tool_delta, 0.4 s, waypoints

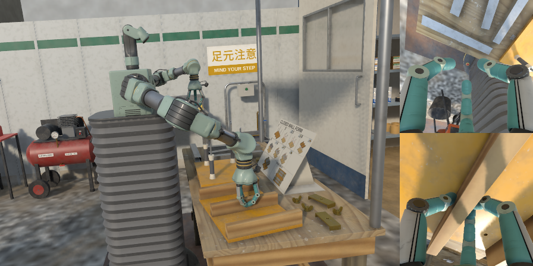R 143 530 1117, 0 100 1, 27 1 -96, 15, tips 0 -25 146, 10 9 143, -2 9 145. L -41 222 1956, 0 100 0, 88 0 -48, 41, tips 0 28 146, 25 -14 147, -25 -14 147. Base. Camera 537, -1 21 98, 100 7 0

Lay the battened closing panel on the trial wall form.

R501499460500500500485t500526487i488484489m517476481 L500500500500500500501t500500500i501500500m500500500 B500500500
